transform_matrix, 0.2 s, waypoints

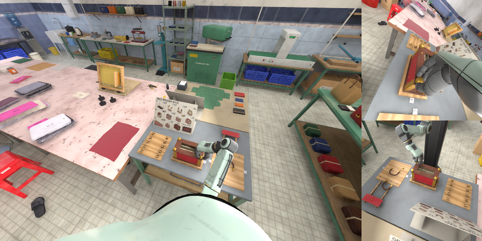R 537 58 158, 0 1 -100, 22 98 1, 16, tips 20 39 148, 31 75 150, 8 74 150, -14 51 67. Base. Head 23 46. Camera 104 31 940, 64 27 -72, 39 -92 0
matrix: -0.976 0.219 0.003 0.537 0.219 0.976 0.006 0.058 -0.002 0.006 -1.000 0.158; gripper: 0.016; thumb: 0.020 0.039 0.148; index: 0.031 0.075 0.150; middle: 0.008 0.074 0.150; ring: -0.014 0.051 0.067
base: 0.000 0.000 0.000
head: 0.401 0.798

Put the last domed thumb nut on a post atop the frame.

matrix: -0.973 0.232 0.003 0.537 0.232 0.973 0.005 0.058 -0.001 0.006 -1.000 0.157; gripper: 0.001; thumb: 0.020 0.051 0.145; index: 0.030 0.070 0.148; middle: 0.008 0.067 0.147
